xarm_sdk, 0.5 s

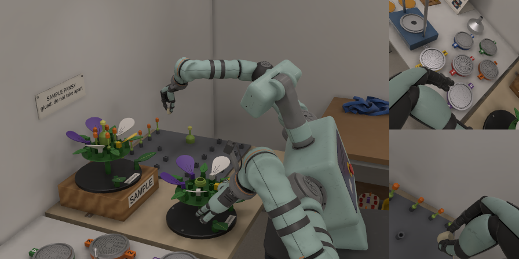R 658 -410 947, 1 -1 -100, 83 -55 1, 7, tips 13 25 105, 13 51 106, 6 37 57. L 330 352 1038, 36 -80 -48, -52 -60 62, 81, tips 13 10 103, 18 -89 104, 3 -89 105. Base. Camera 119 1372 1680, 22 -89 -41, -97 -23 -3
right.set_servo_cartesian([657.8, -410.0, 946.9, 179.2, 0.0, 56.3])
right.set_gripper_position(69)
right.move_thumb(12.8, 24.8, 104.9)
right.move_index(12.9, 51.0, 105.7)
right.move_middle(5.8, 37.0, 57.1)
left.set_servo_cartesian([329.7, 351.9, 1038.2, 127.7, -38.8, -1.8])
left.set_gripper_position(850)
left.move_thumb(12.7, 10.3, 103.3)
left.move_index(17.8, -89.0, 104.3)
left.move_middle(3.4, -89.5, 105.3)
base.move(0.0, 0.0, 0.0)

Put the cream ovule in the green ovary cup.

right.set_servo_cartesian([595.6, -285.8, 975.2, 179.9, -0.4, 79.1])
right.set_gripper_position(0)
right.move_thumb(13.6, 30.8, 103.5)
right.move_index(14.0, 45.9, 104.6)
right.move_middle(5.7, 36.9, 56.9)
left.set_servo_cartesian([329.5, 352.2, 1038.0, 127.7, -38.8, -1.8])
